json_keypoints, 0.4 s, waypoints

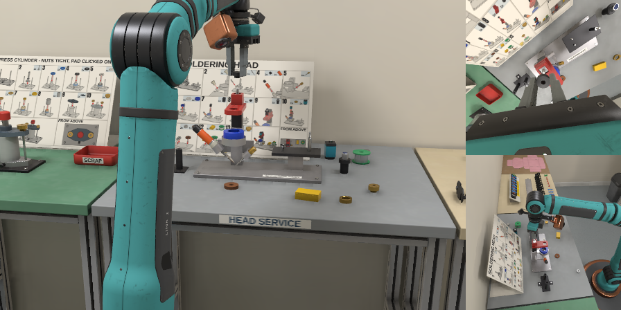R 695 171 264, 1 -1 -100, -1 -100 1, 25. Camera -568 -568 468, 82 49 -28, 51 -86 0
{"arm": {"points": [694.5, 171.4, 383.9, 695.3, 193.0, 263.8, 694.9, 148.1, 264.1]}}

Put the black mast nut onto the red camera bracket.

{"arm": {"points": [694.9, 171.5, 376.0, 695.6, 180.9, 256.0, 695.4, 160.9, 256.1]}}
